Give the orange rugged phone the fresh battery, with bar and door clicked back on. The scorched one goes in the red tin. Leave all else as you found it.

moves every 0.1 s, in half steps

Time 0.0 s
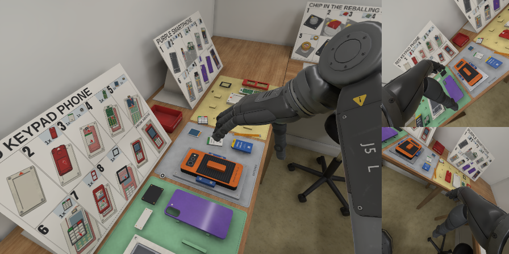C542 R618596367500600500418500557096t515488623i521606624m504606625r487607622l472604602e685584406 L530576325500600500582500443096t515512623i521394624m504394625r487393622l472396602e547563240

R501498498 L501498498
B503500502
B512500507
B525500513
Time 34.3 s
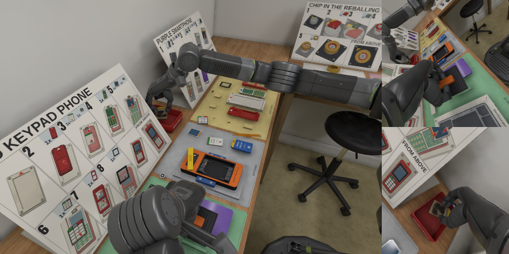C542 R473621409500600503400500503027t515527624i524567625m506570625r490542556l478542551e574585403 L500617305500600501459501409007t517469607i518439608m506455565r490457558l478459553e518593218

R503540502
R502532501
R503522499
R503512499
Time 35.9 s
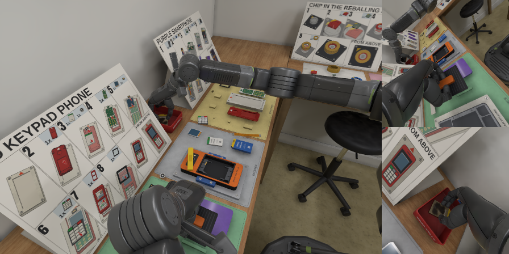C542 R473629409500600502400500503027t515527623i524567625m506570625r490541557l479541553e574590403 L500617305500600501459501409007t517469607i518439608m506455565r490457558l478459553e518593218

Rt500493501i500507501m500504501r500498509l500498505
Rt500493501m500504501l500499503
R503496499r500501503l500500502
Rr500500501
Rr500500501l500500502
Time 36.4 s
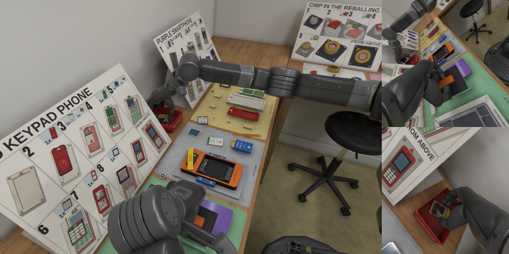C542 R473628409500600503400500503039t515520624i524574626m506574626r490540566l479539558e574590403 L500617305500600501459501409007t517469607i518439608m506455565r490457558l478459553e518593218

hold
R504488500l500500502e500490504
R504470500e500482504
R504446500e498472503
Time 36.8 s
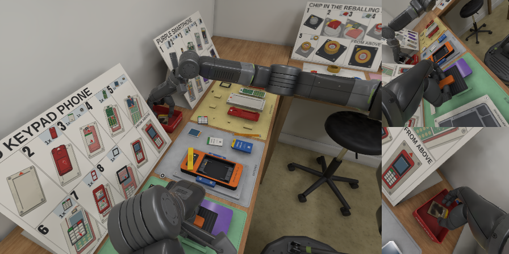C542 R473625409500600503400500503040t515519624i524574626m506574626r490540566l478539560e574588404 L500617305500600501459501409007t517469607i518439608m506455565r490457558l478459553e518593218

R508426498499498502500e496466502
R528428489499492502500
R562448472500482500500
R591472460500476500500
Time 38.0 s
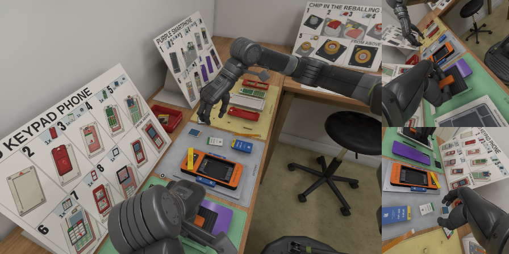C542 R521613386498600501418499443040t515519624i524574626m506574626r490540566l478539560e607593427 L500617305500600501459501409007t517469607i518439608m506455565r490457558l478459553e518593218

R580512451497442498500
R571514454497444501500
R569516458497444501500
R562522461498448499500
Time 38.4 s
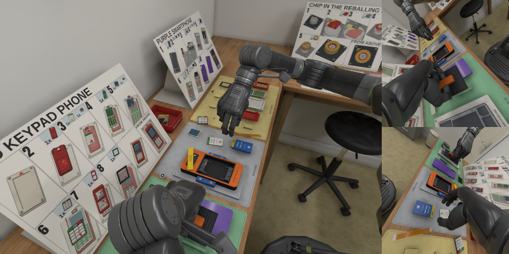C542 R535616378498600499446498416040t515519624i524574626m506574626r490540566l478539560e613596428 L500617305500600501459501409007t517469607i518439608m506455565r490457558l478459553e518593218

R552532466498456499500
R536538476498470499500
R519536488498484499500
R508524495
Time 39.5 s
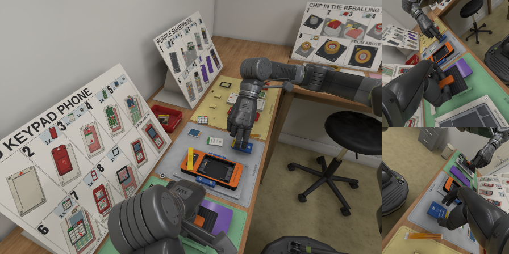C542 R542625373499600498462498408040t515519624i524574626m506574626r490540566l478539560e616599428 L500617305500600501459501409007t517469607i518439608m506455565r490457558l478459553e518593218

hold
hold
R503504499
R501512498
R500514500
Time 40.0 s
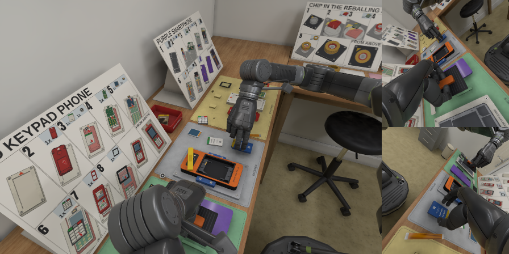C542 R541626373499600498462498408040t515519624i524574626m506574626r490540566l478539560e616600428 L500617305500600501459501409007t517469607i518439608m506455565r490457558l478459553e518593218

R500510500
R501508498
R503506499
R503504499
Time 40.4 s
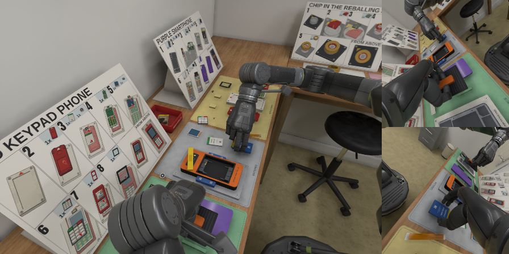C542 R541628374499600498462498408040t515519624i524574626m506574626r490540566l478539560e616601427 L500617305500600501459501409007t517469607i518439608m506455565r490457558l478459553e518593218

hold
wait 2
Rt500505500i500494500m500495500
hold
Rt500501500i500494500m500495500
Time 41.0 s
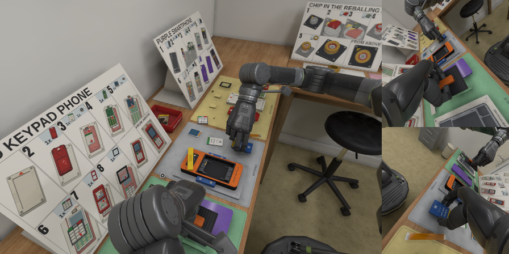C542 R541628373499600498462498408036t515521625i524572626m506572626r490540566l478539560e616601427 L500617305500600501459501409007t517469607i518439608m506455565r490457558l478459553e518593218

Rt500503499i500498499m500499499
Rt501508499i499497499m500498499r500500498l501500499
Rt501510499r500500497l501500497
Ri500497499m500497499
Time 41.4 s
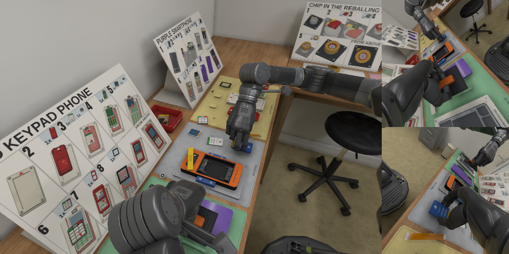C542 R541628374499600498462498408032t515523624i523570625m506570625r490540565l479539559e616601427 L500617305500600501459501409007t517469607i518439608m506455565r490457558l478459553e518593218

Rt500507499i500495499m500496499r500500497
Rt500506499i500495499m500496499r500500497l500500498
Rt500506499m500495499l500500498
Rt500507498i499496499r500500497l500501498
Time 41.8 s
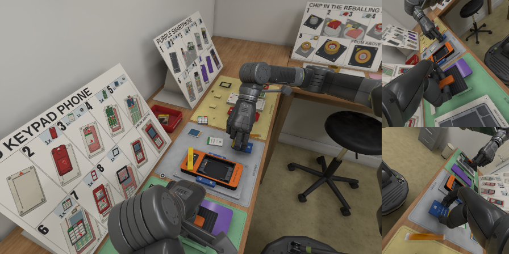C542 R541628373499600498462498408027t515527624i524567625m507569625r490540561l479539555e616601427 L500617305500600501459501409007t517469607i518439608m506455565r490457558l478459553e518593218

Rt501508498r500500497l501501498
Rl501501498
hold
Rr500501498l500500498
hold
R501496498
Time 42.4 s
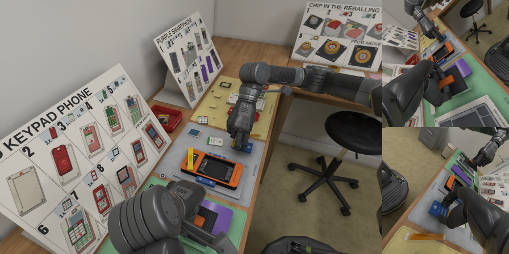C542 R541628373499600498462498408027t515527624i523567625m507570625r491541557l479540552e616601427 L500617305500600501459501409007t517469607i518439608m506455565r490457558l478459553e518593218

R503492499r499501499l500501499
R502488501
R502482501
R501478498m499495498r500502499
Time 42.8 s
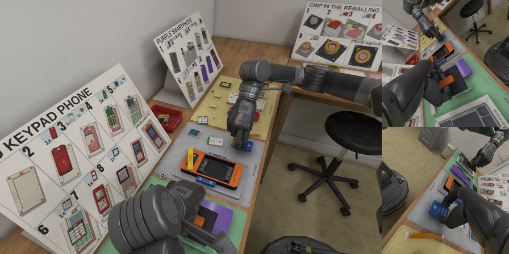C542 R541626374499600498462498408027t515527624i523567625m507569625r490541556l478541551e616600428 L500617305500600501459501409007t517469607i518439608m506455565r490457558l478459553e518593218

R501472498
R497460493
R488450485
R468460464
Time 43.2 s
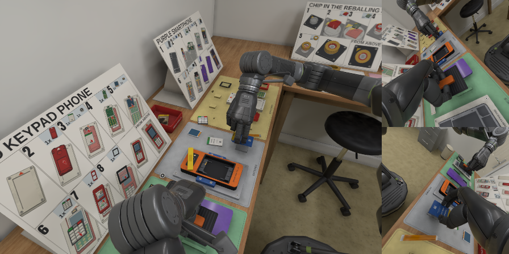C542 R540618372499600498462498408027t515526624i523567625m506569625r490543556l478541551e613598427 L500617305500600501459501409007t517469607i518439608m506455565r490457558l478459553e518593218

R448476444
R434490428498502499500
R430496423500504500500
R432500427
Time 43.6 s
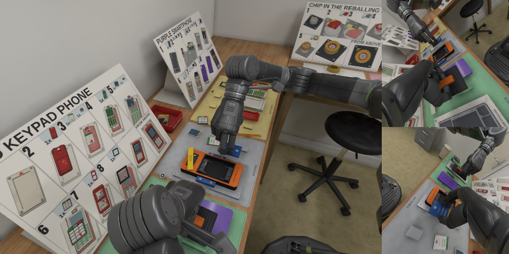C542 R526616357500600498461498408027t515527624i523567625m506569625r490543556l478541551e596598420 L500617305500600500459501409007t517469607i518439608m506455565r490457558l478459553e518593218

R440506434e433494456
R455520451499502502500
R474534470
R490534486
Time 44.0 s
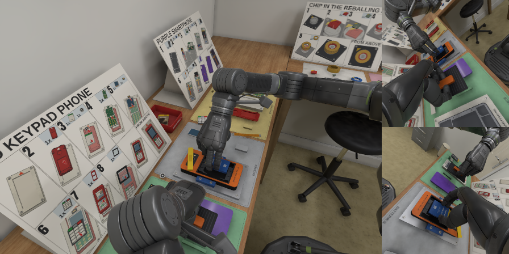C542 R518621348499600498460498408027t515527624i523567625m506569625r490543556l478541551e586598413 L500617304500600501459501409007t517469607i518439608m506455565r490457558l478459553e518593218

R498524496
R502510501
hold
hold
hold
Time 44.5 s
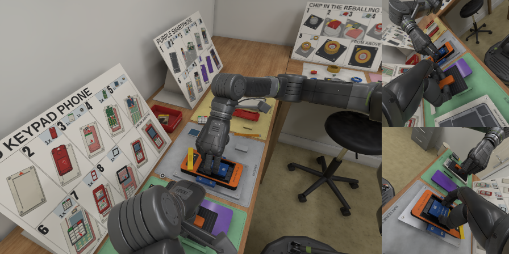C542 R517624348499600498460497408027t515527624i523567625m506569625r490543556l478541551e587600412 L500617305500600501459501409007t517469607i518439608m506455565r490457558l478459553e518593218

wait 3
R503500499503502502500
R503502499505504503500
R503504499505502503500
R503504499502500504500
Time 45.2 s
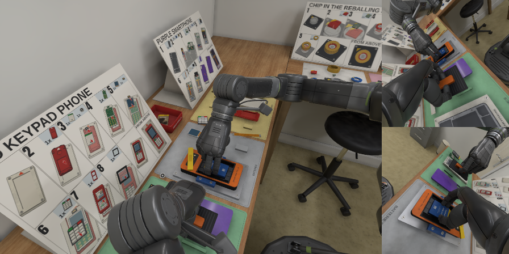C542 R517625348497600500458499409027t515527624i523567625m506569625r490543556l478541551e587600412 L500617305500600501459501409007t517469607i518439608m506455565r490457558l478459553e518593218

hold
R506500499
R504500500499500497500
R502504501498500496500
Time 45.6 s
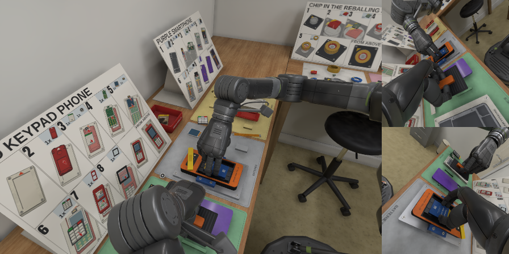C542 R518625348497600500459499409027t515527624i523567625m506569625r490543556l478541551e587600413 L500617305500600501459501409007t517469607i518439608m506455565r490457558l478459553e518593218

R500508500497500493500
R500508500497500493500
hold
R502500501
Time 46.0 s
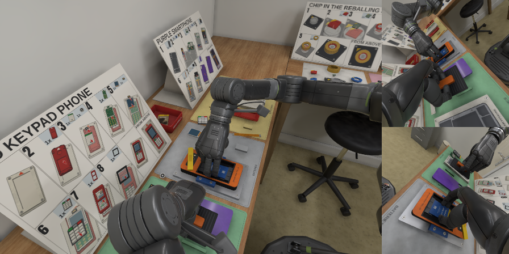C542 R517627348501600499459499409027t515526624i523567625m506569625r490543556l478541551e587601412 L500617305500600501459501409007t517469607i518439608m506455565r490457558l478459553e518593218

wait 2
Rt501507499m500496499r500500501
R502498501t500502499i500501500m500499499r500498503l501499502
R502496501t500496500i501505500m500503500r500498505l501499505
R502494501t500494500i501506500m500504500r500498508l501498507
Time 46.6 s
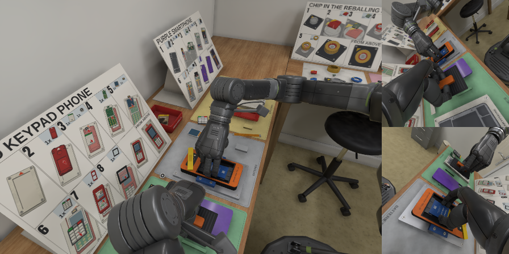C542 R517627348501600499459499409030t515525624i523569625m506570625r490541560l479540554e586601412 L500617305500600501459501409007t517469607i518439608m506455565r490457558l478459553e518593218

R502486501t500493501i501505501m500504501r500499507l500499506
R503478502t500496501
R505470510
R506466520502500501500l500500501
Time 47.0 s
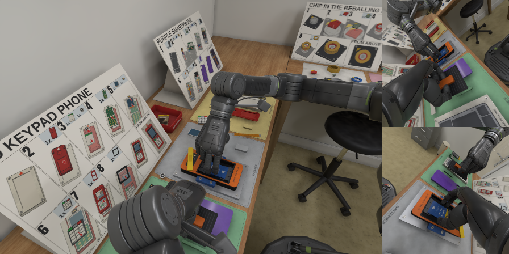C542 R518622349501600499458499409038t515520625i524573626m506573626r490540566l479539559e586599412 L500617305500600501459501409007t517469607i518439608m506455565r490457558l478459553e518593218

R506470528503498502500
R506480525
R505490515
hold
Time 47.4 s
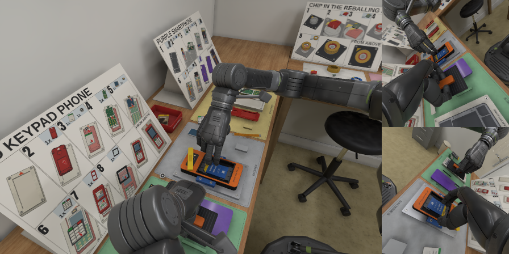C542 R518619353500600500459500409038t515520625i524573626m506573626r490540566l479539560e587597414 L500617305500600501459501409007t517469607i518439608m506455565r490457558l478459553e518593218

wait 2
Ri500502500m500499499
Rt500493501i498510502m499490495
Rt500481501i496521501m499478479
Rt500473499i495527499m500472461
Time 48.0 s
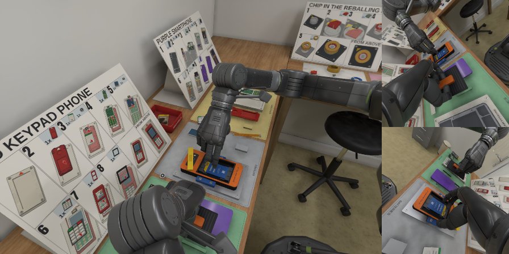C542 R518619353500600500459500409049t515508626i521588627m505556612r490540566l479539560e587597414 L500617305500600501459501409007t517469607i518439608m506455565r490457558l478459553e518593218

Rt500475497i494522497m501481457
Ri495512497
Rm501499490
Ri498502499m500500496
hold
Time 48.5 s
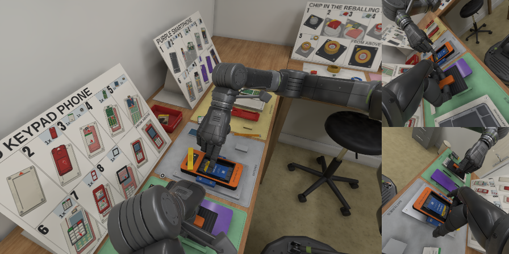C542 R518619353500600500459500409071t515488623i516605624m506543577r490540566l479539560e587597414 L500617305500600501459501409007t517469607i518439608m506455565r490457558l478459553e518593218

R496498502500510500500t500510501i499495501
R486500503500528500500t500515501i500490501
R478500505500544500500t500515498i500488501
R474498508500550500500t500512492
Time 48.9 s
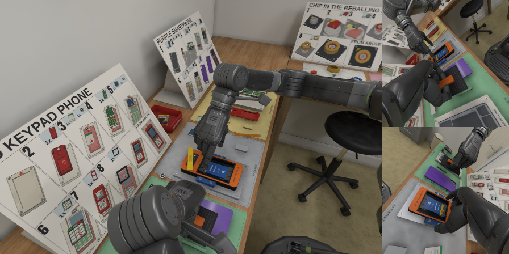C542 R515619354501600500445501417052t515502624i515594626m506543574r490540566l479539560e588597414 L500617305500600501459501409007t517469607i518439608m506455565r490457558l478459553e518593218

R472498506502552501500t501513484i500491491
R472498506502552501500t501510485i500490486
R474498505501550503500t501511490i501489483
R474498508499550502500t501512496i501490489e490490496
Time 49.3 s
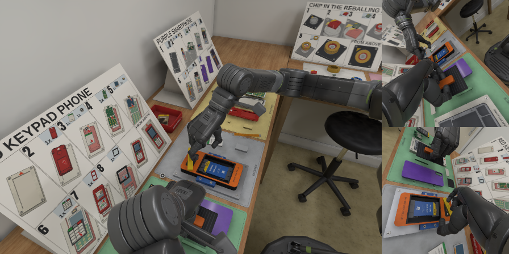C542 R509619355500600501419501442031t516516608i515580613m506543574r490540566l479539560e587596414 L500617305500600501459501409007t517469607i518439608m506455565r490457558l478459553e518593218

R474500505500552500500t501511499i502490495
R472500506500552500500t500504499i501490499
R474502505502552501500t500502500i501495500
R475504506502552501500t500503500i500495500
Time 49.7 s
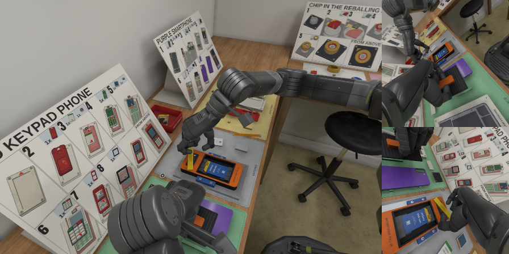C542 R504620356501600500403501474016t517525606i517569608m506543574r490540566l479539560e584595412 L500617305500600501459501409007t517469607i518439608m506455565r490457558l478459553e518593218

R478508505501546503500t499496500i500499500
R481514505499536502500t500499499i501495499m500500497r500500498l500500498
R488512504500524500500t500501500i500498500m500501500r500500501l501500500
R496506502m500500501r500500501l500500501
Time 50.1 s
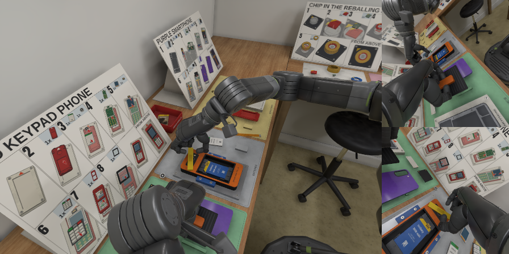C542 R499623357500600500400500501014t517525606i518565607m506543573r490540565l479539559e580596408 L500617305500600501459501409007t517469607i518439608m506455565r490457558l478459553e518593218

Rt501500500l500500501
Rt501502499i501497499m500500499r500500499l500500499
Rt500500499i500499500m500501500r499500500l500500499
Rt500503499i500497499m500500499r500500499
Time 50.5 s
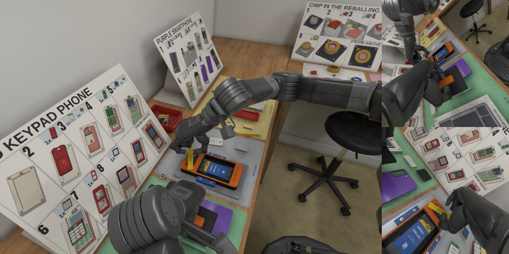C542 R499623357500600501400500502011t517528606i518564607m506544573r490540566l479539559e580596408 L500617305500600501459501409007t517469607i518439608m506455565r490457558l478459553e518593218

Rt500501500i500502500m500500501r500500501l500500501
Rt500501501i500502500
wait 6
R502508501
R502518501499502502500
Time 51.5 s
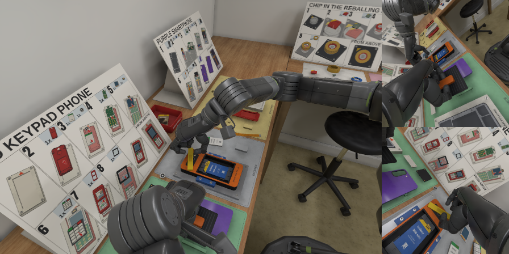C542 R499623357500600500400500502011t517529607i518566607m506544574r490540566l479539560e580596408 L500617305500600501459501409007t517469607i518439608m506455565r490457558l478459553e518593218

R502522501
R502518501
R504514500
R504512500
